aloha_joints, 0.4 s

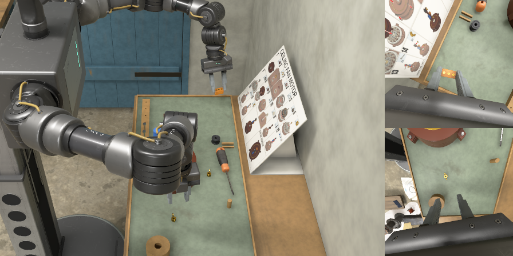R joints 105 37 -118 123 -68 0 -107, 436 -253 169, 0 0 -100, 98 19 0, 39. L joints 75 45 -81 78 -70 2 43, 601 320 121, 13 -32 -94, -97 -23 -6, 33. Torso joints 811. Base. Camera 405 -1148 1294, 5 73 -69, 100 -4 4
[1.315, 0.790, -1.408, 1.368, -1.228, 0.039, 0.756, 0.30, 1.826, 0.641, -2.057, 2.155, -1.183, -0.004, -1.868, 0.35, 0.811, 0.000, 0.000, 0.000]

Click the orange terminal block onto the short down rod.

[1.644, 0.581, -1.779, 1.521, -1.240, 0.249, 0.652, 0.26, 1.823, 0.641, -2.058, 2.154, -1.181, -0.008, -1.869, 0.35, 0.812, 0.000, 0.000, 0.000]
